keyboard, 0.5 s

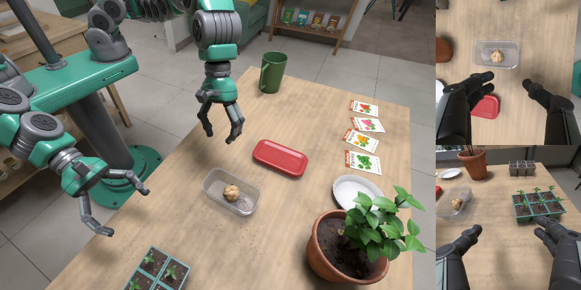R -213 447 196, 71 56 -42, -51 0 -86, 90, tips 0 -54 145, 12 54 147, -12 53 147. L -1 396 378, 2 93 -37, -84 22 50, 47, tips 0 33 146, 12 -32 146, -12 -32 147. Camera 1328, -1 76 65, 100 2 0

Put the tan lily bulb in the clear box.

L> a7 r8 w19 x1
